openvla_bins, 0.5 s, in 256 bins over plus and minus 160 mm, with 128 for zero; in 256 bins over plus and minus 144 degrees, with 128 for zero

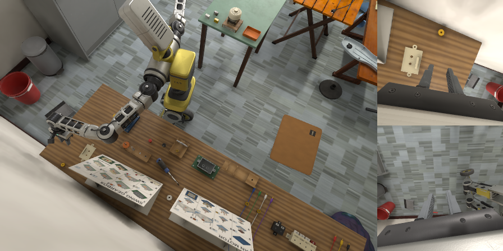R -333 -738 1613, -3 37 93, 93 34 -11, 30. L -713 93 1321, -18 58 79, -91 -41 9, 33. Base. Camera 1394, 3 -37 -93

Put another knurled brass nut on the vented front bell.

128 128 128 128 128 128 70 106 203 133 122 129 133 76 128 128 128
